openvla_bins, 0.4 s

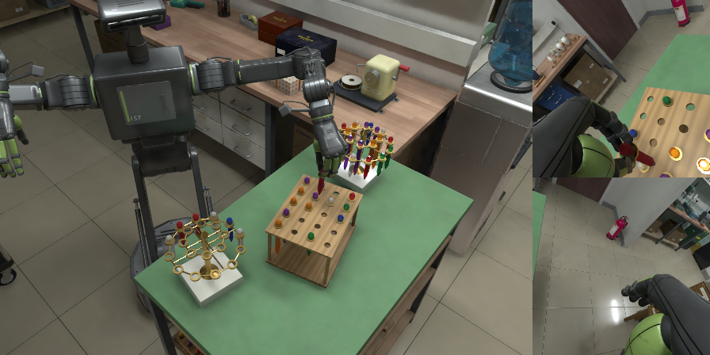R -593 -54 1012, 0 72 69, 25 67 -70, 96, tips 15 -12 123, 21 106 124, 4 106 125, -13 107 122, -28 104 102. L 158 -19 1162, -1 73 68, -41 -62 67, 10, tips 15 -34 124, 24 -60 126, 7 -58 126, -10 -41 59, -22 -41 54. Base. Camera 1067, 0 -73 -68

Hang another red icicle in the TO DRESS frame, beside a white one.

128 128 128 128 128 128 255 128 128 128 128 128 128 128 128 128 128 128 128 128 128 128 69 159 94 129 133 131 0 128 128 128 128 128 128 128 128 128 128 128 128 128 128 128 128 128 128
